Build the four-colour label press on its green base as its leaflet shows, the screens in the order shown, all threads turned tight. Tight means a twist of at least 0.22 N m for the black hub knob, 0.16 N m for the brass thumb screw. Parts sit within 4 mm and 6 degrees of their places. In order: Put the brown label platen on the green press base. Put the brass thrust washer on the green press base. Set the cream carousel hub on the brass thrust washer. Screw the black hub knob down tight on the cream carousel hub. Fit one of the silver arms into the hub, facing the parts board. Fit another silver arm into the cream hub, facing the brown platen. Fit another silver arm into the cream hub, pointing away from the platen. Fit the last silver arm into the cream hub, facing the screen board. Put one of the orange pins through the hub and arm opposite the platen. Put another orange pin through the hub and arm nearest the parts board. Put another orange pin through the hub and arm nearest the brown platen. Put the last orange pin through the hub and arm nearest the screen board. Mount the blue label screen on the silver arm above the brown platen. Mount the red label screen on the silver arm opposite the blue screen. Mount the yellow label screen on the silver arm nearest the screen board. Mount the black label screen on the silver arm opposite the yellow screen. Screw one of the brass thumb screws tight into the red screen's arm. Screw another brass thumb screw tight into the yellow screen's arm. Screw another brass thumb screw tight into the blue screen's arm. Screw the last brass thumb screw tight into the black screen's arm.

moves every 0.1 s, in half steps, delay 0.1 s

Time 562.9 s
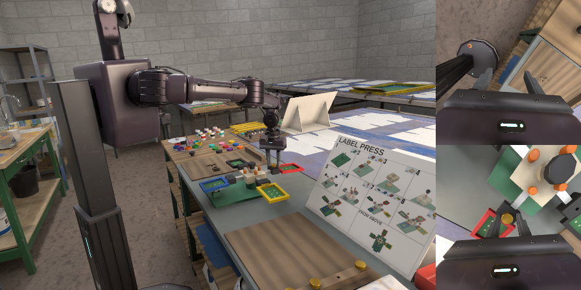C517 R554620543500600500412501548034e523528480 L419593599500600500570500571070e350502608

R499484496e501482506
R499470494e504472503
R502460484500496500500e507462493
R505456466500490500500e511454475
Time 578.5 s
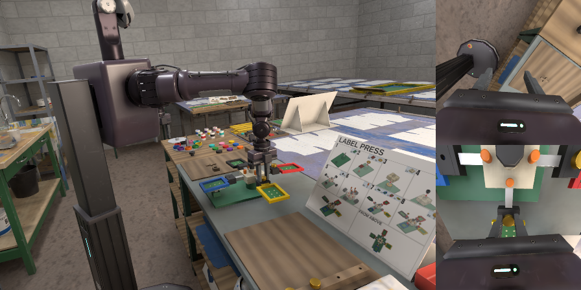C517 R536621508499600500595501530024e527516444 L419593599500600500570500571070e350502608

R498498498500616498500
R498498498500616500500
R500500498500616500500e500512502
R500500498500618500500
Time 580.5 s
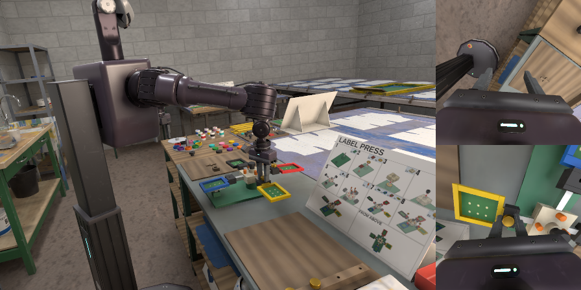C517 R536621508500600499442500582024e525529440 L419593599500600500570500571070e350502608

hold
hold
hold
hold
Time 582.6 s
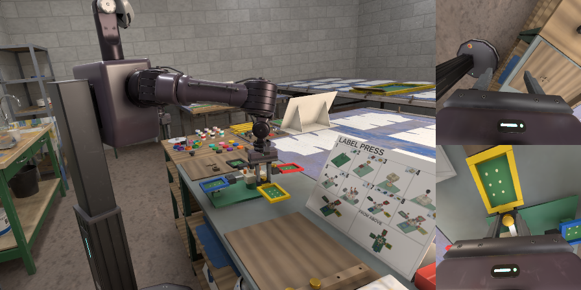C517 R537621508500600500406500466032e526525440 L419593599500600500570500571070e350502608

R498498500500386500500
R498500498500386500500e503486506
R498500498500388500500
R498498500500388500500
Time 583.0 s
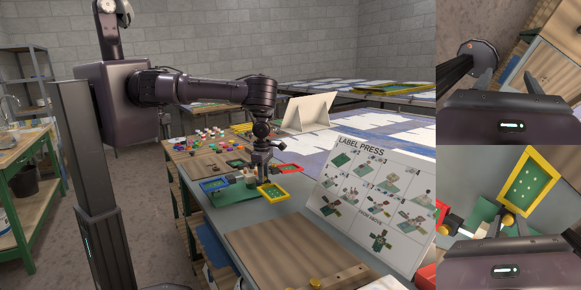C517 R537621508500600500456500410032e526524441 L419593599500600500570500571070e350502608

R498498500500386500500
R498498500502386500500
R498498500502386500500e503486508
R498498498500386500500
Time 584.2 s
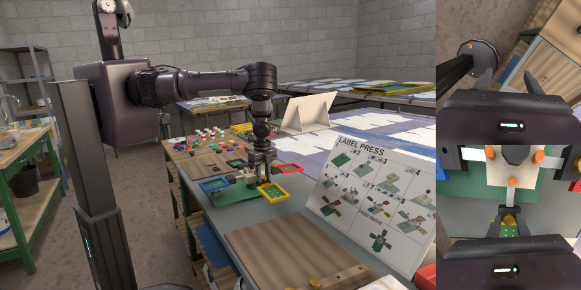C517 R536621508500600500583500556032e527516444 L419593599500600500570500571070e350502608

R498498498500434500500
R498498498
hold
hold
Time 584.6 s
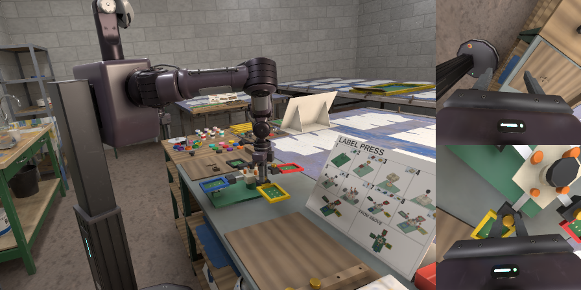C517 R536621508500600500545500589025e527513445 L419593599500600500570500571070e350502608

hold
R498498498500508500500
R498498498500550500500
R500498498500594500500
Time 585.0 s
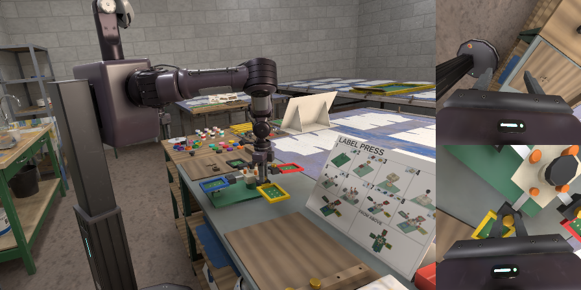C517 R536621508500600500552501585024e527514445 L419593599500600500570500571070e350502608

R500498498500614498500
R498498498500616498500e500510498
R498498498500616500500
R498498498500616500500
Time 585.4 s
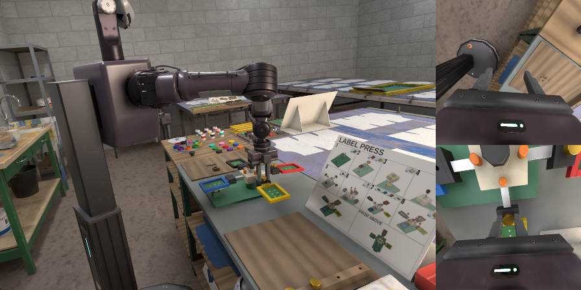C517 R536621508500600500599500516024e527517443 L419593599500600500570500571070e350502608

R498500498500616498500
R500500500500618498500
R500500498500618500500e500510502
R498500498500616500500
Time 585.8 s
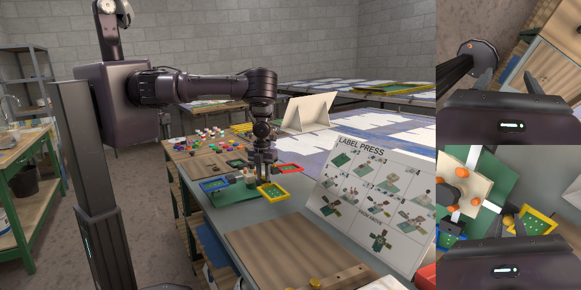C517 R537621508500600500574500433024e527520442 L419593599500600500570500571070e350502608

R498500498498616500500
R498500500498616500500
R498500500498618500500
R498500500500618500500e500506502
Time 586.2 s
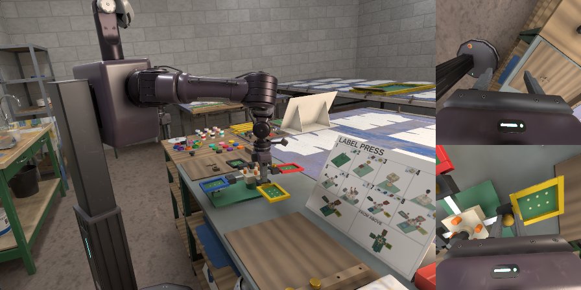C517 R537621508500600500494500400024e526523441 L419593599500600500570500571070e350502608

R498498498500616500500
R498498498498616500500
R500498498498618500500
R500498500500616500500
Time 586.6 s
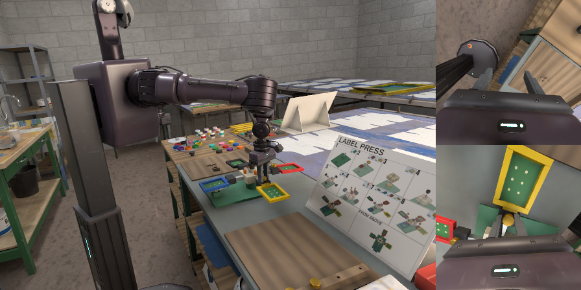C517 R537621508500600500412500452024e526526440 L419593599500600500570500571070e350502608

R498498500500616500500
R498498498500618500500e500506502
R498498498500618500500
R500498498500616500500
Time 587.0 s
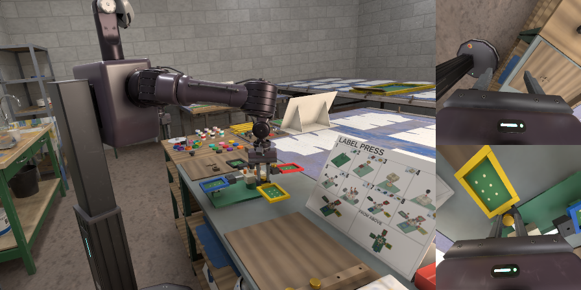C517 R537621508500600500404500528024e525527440 L419593599500600500570500571070e350502608

R498498500500616500500
R498498500500610500510
R498498498500568500509
hold
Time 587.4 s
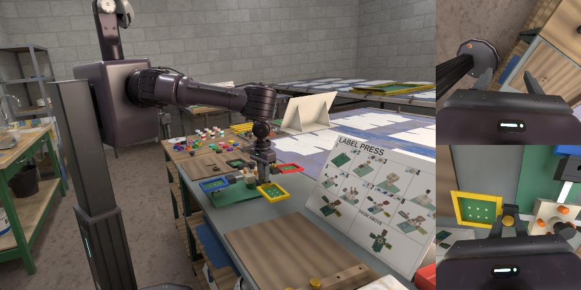C517 R537621508500600500455500589024e525530439 L419593599500600500570500571070e350502608

hold
R498498500500500498500
hold
R498500498500500500500
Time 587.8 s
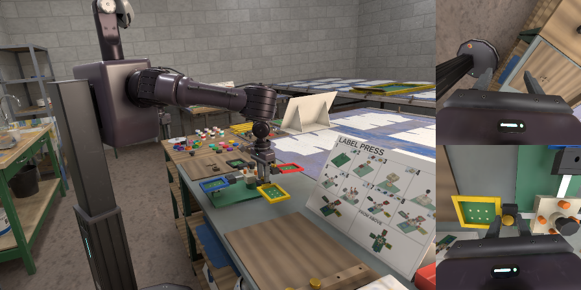C517 R537621508500600500459500591033e525530439 L419593599500600500570500571070e350502608

hold
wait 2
R498498500500452500500e505488511
R498498500500402500500
R500498500500388500500
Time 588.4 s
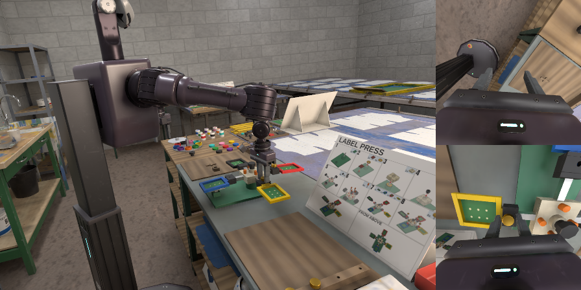C517 R537621508500600500437500577033e525528439 L419593599500600500570500571070e350502608

R498498498500388500500
R498498498500386500500
R498498498500386500500
R498498498500386500500e505486511
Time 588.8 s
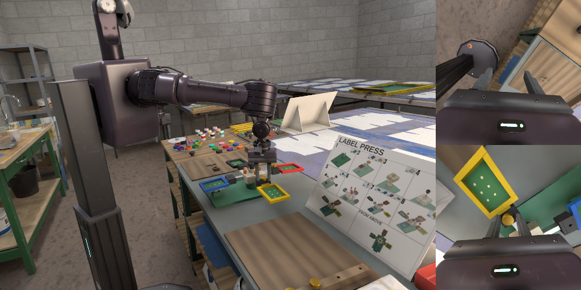C517 R537621508500600500401500513033e525527440 L419593599500600500570500571070e350502608

R498500500500386500500
R500498500502388500500
R498498498502386500500
R498498498500386498500
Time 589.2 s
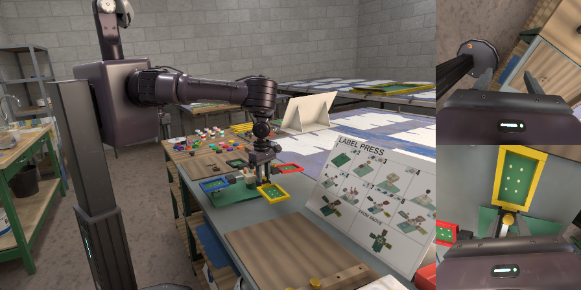C517 R537621508499600500427500432033e526525440 L419593599500600500570500571070e350502608

R498498500500388498500e504486513
R498498500500388500500
R498500498500386500500
R498500498500386500500
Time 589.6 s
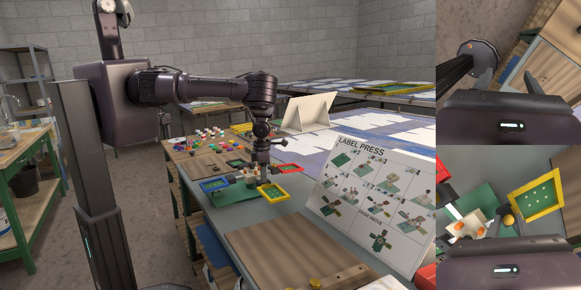C517 R537621508500600500505500400033e526522441 L419593599500600500570500571070e350502608

R500498500500386500500
R498498498500386500500e503484508
R498498498502388500500
R498498500502388500500
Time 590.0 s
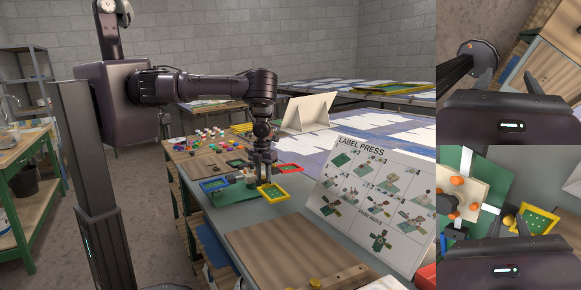C517 R537621508500600500586500449033e527519442 L419593599500600500570500571070e350502608

R498500498500386500500
R500498500500386500500e504484517
R500498498500388500500
R498498498500386500500
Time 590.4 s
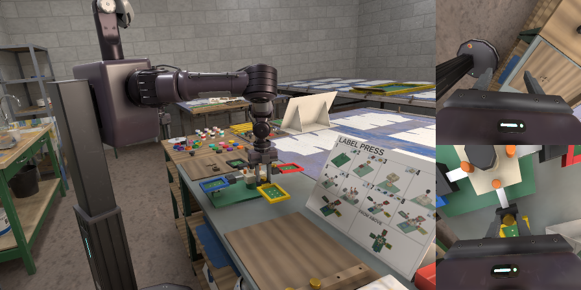C517 R537621508500600500595500532033e527516444 L419593599500600500570500571070e350502608

R496500497500394500480
R498498498500436500500
R500498498500478500500
hold
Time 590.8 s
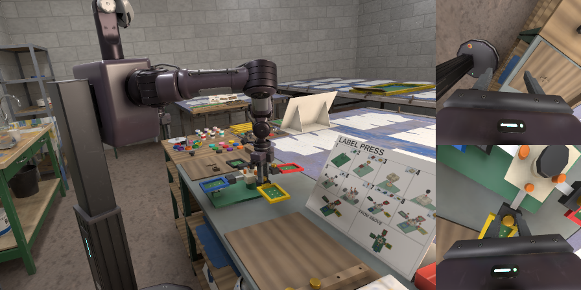C517 R536621508500600500559500581033e527515444 L419593599500600500570500571070e350502608

hold
hold
R498500500500508500500
R498500500500550500500
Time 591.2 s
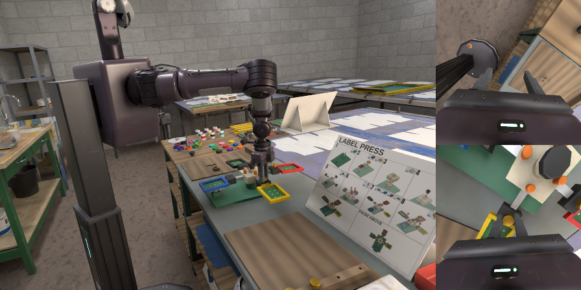C517 R537621508500600500558500582024e527514444 L419593599500600500570500571070e350502608

R498498500500594500500e500508500
R498500500500614500500
R498500500500616498500
R498498500500616498500
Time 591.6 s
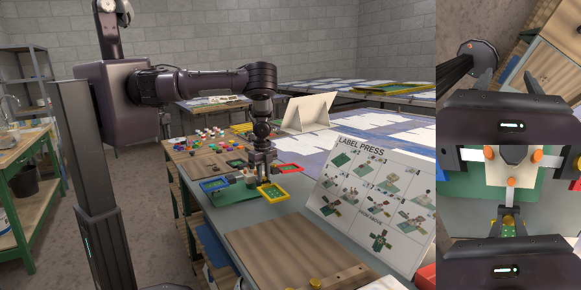C517 R537621508499600499594501535024e527516444 L419593599500600500570500571070e350501608

R498498500500618498500
R500500500500618498500e500508500
R500500498500616498500
R500500498500616498500
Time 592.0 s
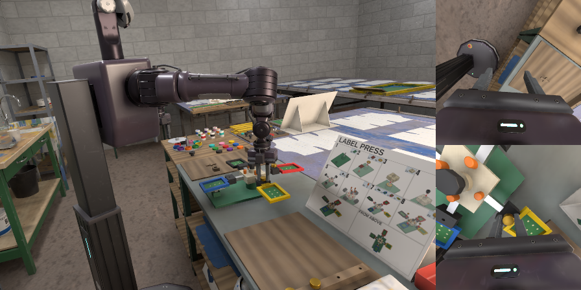C517 R536621508499600500586500448024e527519442 L419593599500600500570500571070e350502608

R498500498500616500500
R498500498500616500500
R498500498498618500500
R500500498498618500500e501506508
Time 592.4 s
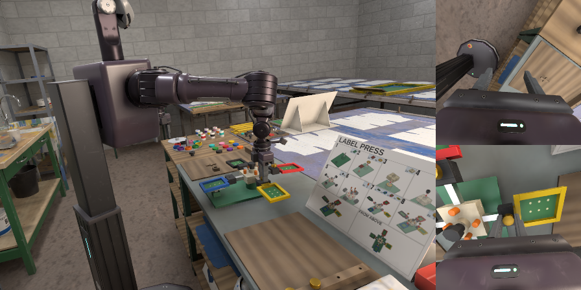C517 R536621508500600501502501400024e526523440 L419593599500600500570500571070e350502608

R500500500498616500500
R498498500498616500500
R496498497500616500500
R498498498500616500500
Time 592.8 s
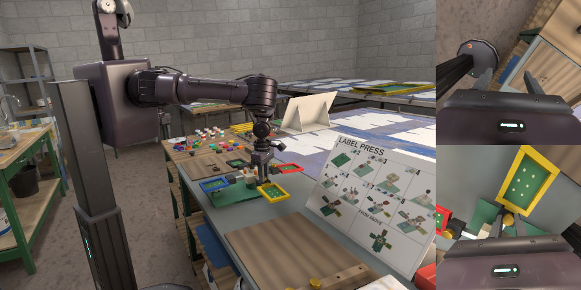C517 R536621508500600500423500436024e526526440 L419593599500600500570500571070e350502608

R498498498500618500500
R500498500500618500500e499508504
R500498500500616500500
R498498500500616500500
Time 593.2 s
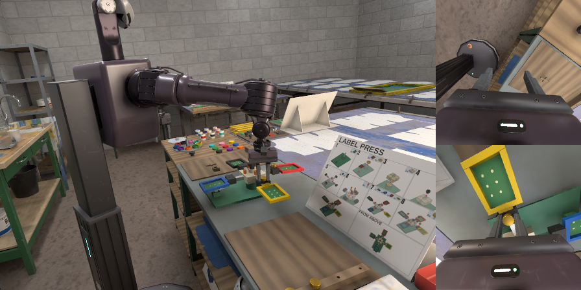C517 R537621508500600500402500520024e525528439 L419593599500600500570500571070e350502608

R498498498500618500500
R498498498500618500500e499506504
R498500498500608500510
R500500498500566500509
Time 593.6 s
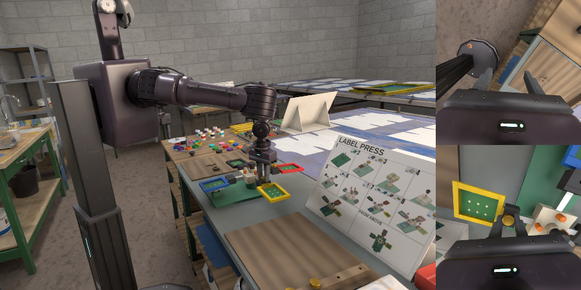C517 R536621508500600500445500584024e525529439 L419593599500600500570500571070e350502608

R498500498500522500500
R498498498498504500500
hold
hold
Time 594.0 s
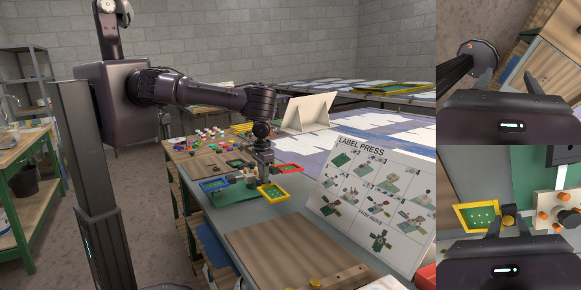C517 R537621508500600500473500596033e525530439 L419593599500600500570500571070e350502608

hold
hold
R498500500500450500500
R498500500500402500500
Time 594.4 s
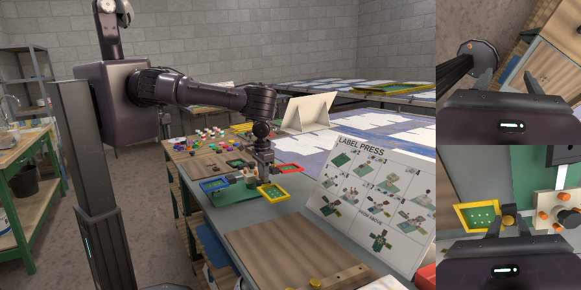C517 R536621508500600500458500591033e525530439 L419593599500600500570500571070e350502608

R500498498500388500500
R498498498502388500500e503488504
R498498498502386500500
R498498500500386498500
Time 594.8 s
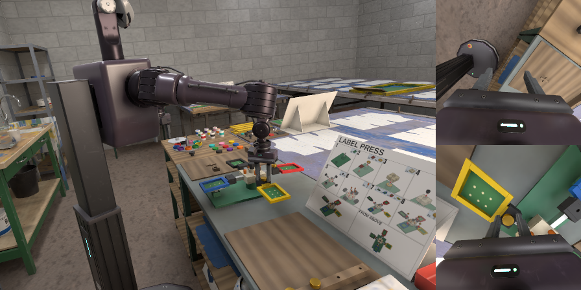C517 R537621508500600500407500537033e525528439 L419593599500600500570500571070e350502608

R498500498500386498500
R498500498500386500500e505486511
R500498498500388500500
R500496500500388500500
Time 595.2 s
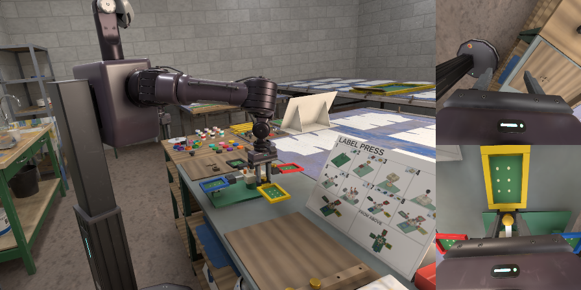C517 R537621508500600500412500453033e526526440 L419593599500600500570500571070e350502608

R498498500500386500500
R498500500500386500500
R498498498500386500500e503486506
R498498498500388500500
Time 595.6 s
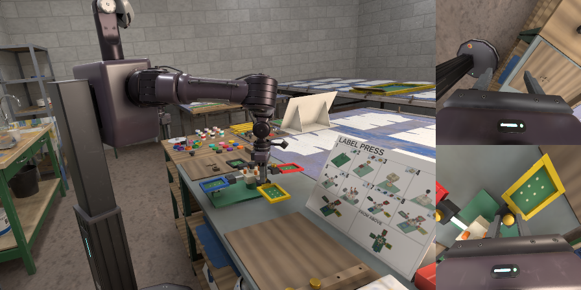C517 R537621508500600500480500402033e526524441 L419593599500600500570500571070e350502608

R498498500500386500500
R498500500502386500500
R498498498502386500500e503484508
R499498496500388500500
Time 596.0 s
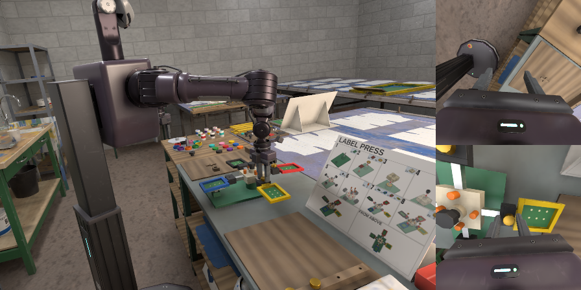C517 R537621508500600500562500422033e527521442 L419593599500600500570500571070e350502608

R498498500500388500500
R498500500500388500500
R498500498500386500500
R500498498502386500500e501484506
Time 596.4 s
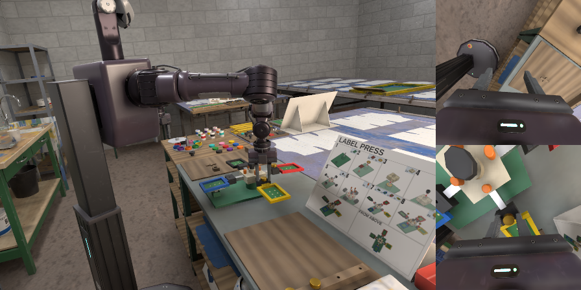C517 R537621508500600499600500497033e527518443 L419593599500600500570500571070e350502608

R498498498502386500500
R498498498500394500480
R498500500500436500500
R500498500500478500500
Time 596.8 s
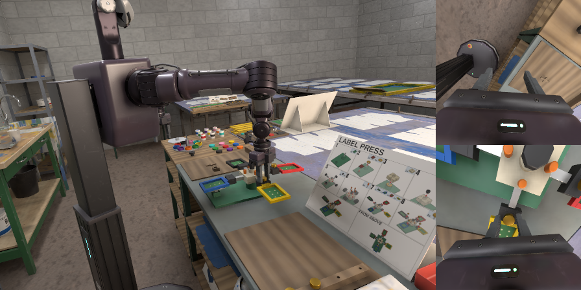C517 R537621508500600500572500569033e527515444 L419593599500600500570500571070e350501608

hold
hold
hold
R498498498500510500500
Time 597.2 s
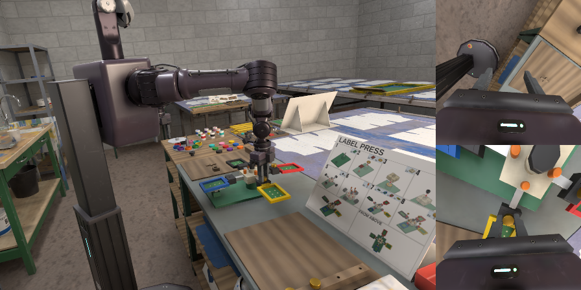C517 R537621508500600500569500572024e527515444 L419593599500600500570500571070e350501608

R498498498500550500500
R498498498500592500500e500510500
R498498498500612498500
R500498498500616498500
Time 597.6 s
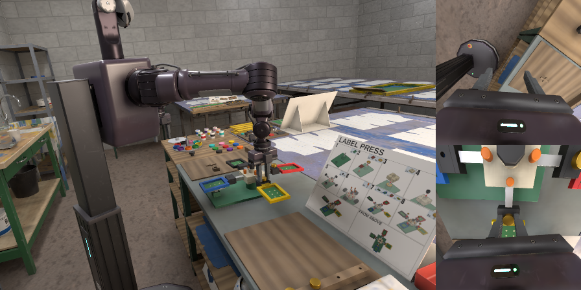C517 R536621508499600500595501532024e527516444 L419593599500600500570500571070e350501608

R500500498500616500500
R500500498500616500500e500508500
R498500498500616498500
R498498498498616498500
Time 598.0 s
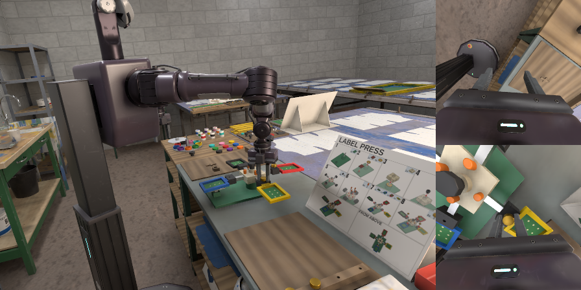C517 R537621508499600500584501446024e527519442 L419593599500600500570500571070e350502608

R498500498498614500500
R500500498500616500500
R500500498498616500500
R498500498498614500500e501506508
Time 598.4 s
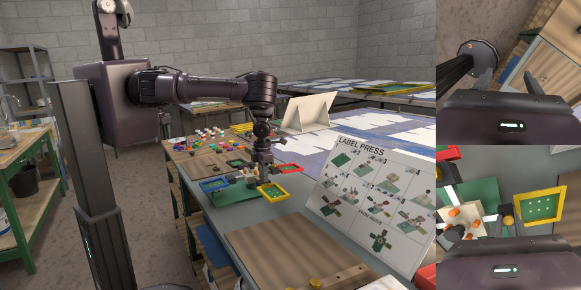C517 R537621508499600500500500400024e526523440 L419593599500600500570500571070e350502608

R498500500498614500500
R498500500498616500500
R498500500500616500500
R498498498500616498500
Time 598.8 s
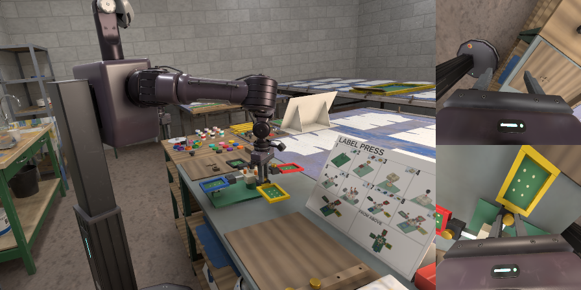C517 R536621508500600500430500428024e526524440 L419593599500600500570500571070e350502608

R498498498500616500500
R498498500500616500500e501506508
R500498500500616500500
R500498500500614500500
